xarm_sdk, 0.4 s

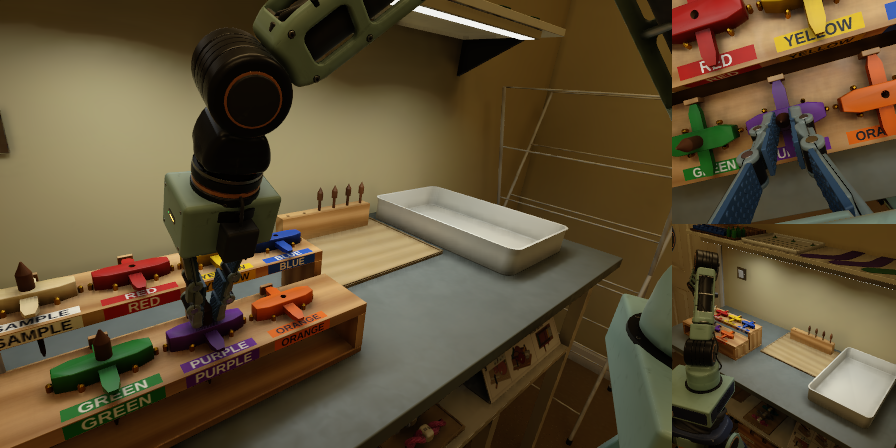R 546 239 140, 33 -11 -94, -34 -94 -2, 15. Base. Camera 224 499 409, 46 -81 -36, -85 -52 7
arm.set_servo_cartesian([545.6, 238.7, 140.0, -179.0, -20.3, -20.4])
arm.set_gripper_position(90)
base.move(0.0, 0.0, 0.0)

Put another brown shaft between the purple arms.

arm.set_servo_cartesian([545.0, 239.0, 139.2, -179.1, -19.9, -20.4])
arm.set_gripper_position(171)
